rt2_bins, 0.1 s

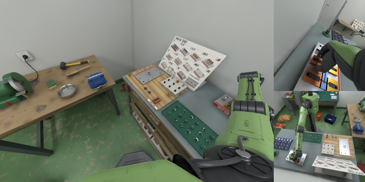R 315 -749 46, 4 -14 -99, -95 -33 1, 30, tips 15 24 124, 23 69 125, 6 69 125, -10 43 56. Base. Camera 126 -13 573, 63 -10 -77, -15 -99 0

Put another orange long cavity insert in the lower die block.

0 128 128 128 128 128 128 168 128 127 128 128 130 128 128 130 128 128 128 128 128 128 128
